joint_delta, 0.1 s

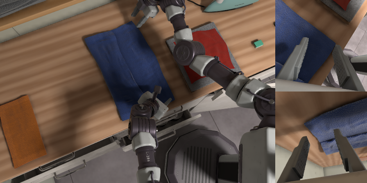R joints 60 32 64 51 -35 -109 -56, 568 -616 60, 44 24 -86, -49 87 -1, 50. L joints 95 -11 -110 74 -30 34 -112, 400 -276 55, -40 -58 -71, -83 56 1, 50. Torso joints 720. Camera 479 5 1097, 3 -26 -96, -99 -13 0

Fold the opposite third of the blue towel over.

R500509502475501511491500 L498492495493501500495500
